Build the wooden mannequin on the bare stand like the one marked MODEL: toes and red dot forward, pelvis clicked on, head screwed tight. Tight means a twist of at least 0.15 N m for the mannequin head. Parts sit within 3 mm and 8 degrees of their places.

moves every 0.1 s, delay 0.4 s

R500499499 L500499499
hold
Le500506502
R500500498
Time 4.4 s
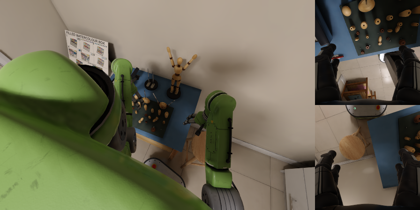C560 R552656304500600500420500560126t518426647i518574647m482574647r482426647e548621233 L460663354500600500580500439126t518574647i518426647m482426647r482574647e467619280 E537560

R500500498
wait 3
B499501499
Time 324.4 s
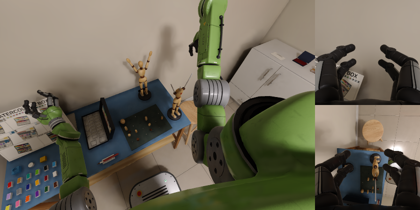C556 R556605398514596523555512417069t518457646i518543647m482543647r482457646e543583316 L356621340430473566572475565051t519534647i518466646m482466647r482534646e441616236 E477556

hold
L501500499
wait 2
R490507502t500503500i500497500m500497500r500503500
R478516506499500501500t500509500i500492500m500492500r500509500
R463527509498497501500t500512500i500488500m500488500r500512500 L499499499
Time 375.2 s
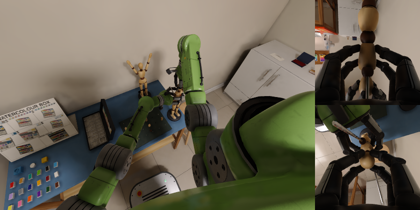C556 R532639376500600500490500599008t519488646i518512646m482511645r482488646e537600303 L532657377576535556441500580023t519519645i518480646m482478646r482521646e463616270 E477556

R500498498500538500500t500499500i500501500m500501500r500499500
R500499498500515500500t500498500i500502500m500502500r500498500
Rt500497500i500503500m500503500r500498500
Rt500496500i500504500m500504500r500496500
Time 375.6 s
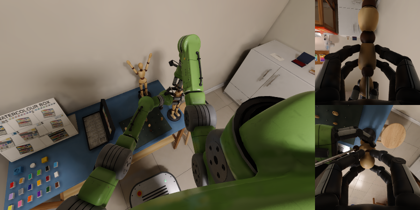C556 R532638376500600500571500571009t519488646i518513646m482511646r482487646e537602304 L532658377576535556441500580023t519519645i518480646m482478646r482521646e463616270 E477556

Rt500496499i500504499r500496499
hold
R499498498500496500500t500499500m500502500r500499500
R499498498500476500500t499499501i500501501m500502501
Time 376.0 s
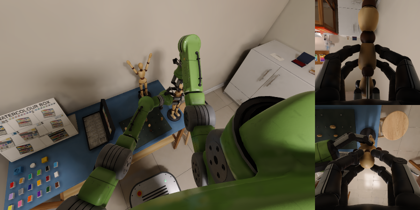C556 R532638376500600500585500553014t519485646i518515646m482514646r482485646e537604304 L532658377576535556441500580023t519519646i518480646m482478646r482521646e463616270 E477556

R499499498500453500500i500501501m500502501r500500501
R499499498500440500500m500502501
R499499498500437500500r500499500e500486496 Le500502501
R499499499501437500500r500499500
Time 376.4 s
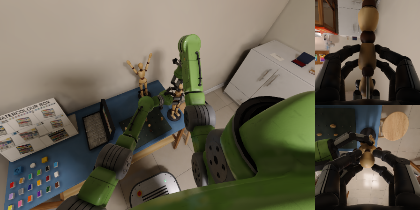C556 R532638376500600500582500557021t519482646i518518646m482517646r482481646e537603304 L532658377576535556441500580023t519520646i518480646m482478646r482521646e463616270 E477556

R499499499501438500500m500501500
R500499498500438500500e500496501
R499498498500438500500
R499499499500437500500e500499502
